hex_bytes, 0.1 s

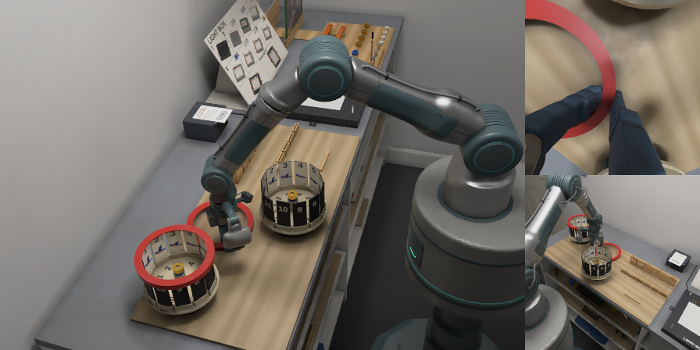R -166 1151 1048, 1 100 -3, 35 -3 -93, 18. Base. Camera 1175, -5 65 76, 100 7 0

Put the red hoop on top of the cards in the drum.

8028027B3800800800FFF800800800
